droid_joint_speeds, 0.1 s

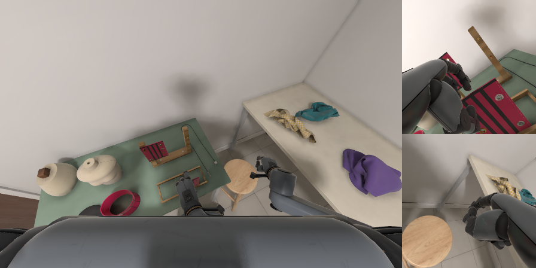R joints -19 69 -44 126 -14 -56 94, 355 -295 908, -1 0 -100, 95 -31 0, 0, tips 35 77 95, 29 110 121, 6 40 65, -13 38 59. L joints -25 21 -67 106 -79 -84 103, 284 64 942, 42 20 -89, -79 -40 -46, 15, tips 17 -24 108, 26 -68 108, 6 -44 75, -13 -40 66. Torso joints 833. Head 0 56. Camera 121 0 1576, 56 0 -83, 0 -100 0

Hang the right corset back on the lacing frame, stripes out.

[0.00, 0.01, 0.00, 0.02, 0.01, -0.01, 0.00, 1.00, 0.000, 0.000, 0.000, 0.000, 0.000, 0.000, 0.000, 0.000, 0.000, 0.000, 0.000, 0.000, -0.09, -0.08, 0.18, 0.42, 0.70, 0.05, -0.52, 0.84, 0.000, 0.000, 0.000, 0.000, 0.000, 0.000, 0.000, 0.000, 0.000, 0.000, 0.000, 0.000, -0.005, 0.00, 0.00]
